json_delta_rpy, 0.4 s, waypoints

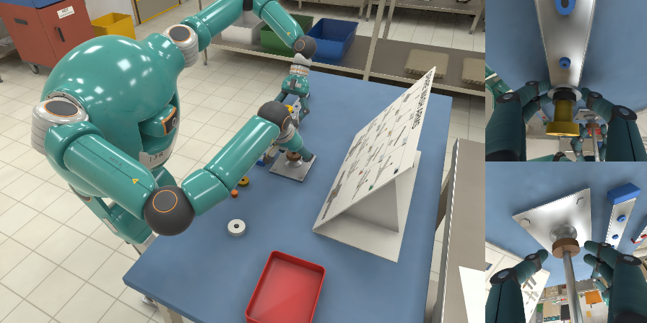R 504 118 51, 6 56 -83, -96 27 11, 55, tips 0 -37 145, 12 35 146, -12 35 146. L 419 295 24, -1 -53 -85, 100 -3 0, 40, tips 0 28 145, 12 -29 146, -12 -28 146. Base. Camera 716 -601 663, -35 67 -66, 90 44 -4

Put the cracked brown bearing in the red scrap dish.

{"right": {"position": {"x": -0.1, "y": -0.2, "z": 0.1}, "rotation": {"roll": 0.1, "pitch": 0.0, "yaw": -0.8}, "grip": 0.28, "thumb": {"thumb_x": 0.0, "thumb_y": 7.9, "thumb_z": 0.2}, "index": {"index_x": 0.0, "index_y": -6.6, "index_z": 0.1}, "middle": {"middle_x": 0.0, "middle_y": -6.6, "middle_z": 0.1}}, "left": {"position": {"x": -0.2, "y": 0.1, "z": 0.9}, "rotation": {"roll": -0.2, "pitch": 0.2, "yaw": 0.0}, "grip": 0.20, "thumb": {"thumb_x": 0.0, "thumb_y": -30.1, "thumb_z": -11.3}, "index": {"index_x": 0.0, "index_y": 24.7, "index_z": -7.9}, "middle": {"middle_x": 0.0, "middle_y": 24.4, "middle_z": -8.1}}, "base": {"forward": 0.5, "left": 0.0, "turn_left": 0.0}}
